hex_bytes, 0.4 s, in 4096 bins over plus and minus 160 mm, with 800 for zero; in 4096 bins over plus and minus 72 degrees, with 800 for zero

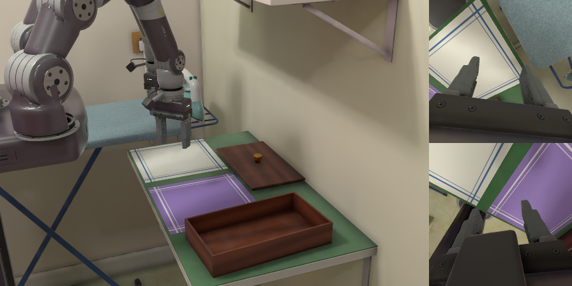R -126 545 1316, -1 100 0, 89 1 -46, 65. L -189 537 1572, 0 100 0, 42 0 91, 65. Base. Camera 672, -1 39 92, 100 3 0

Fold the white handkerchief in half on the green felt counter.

92B7A89188017FA6476A37997EA92380A8069B86A3800800800
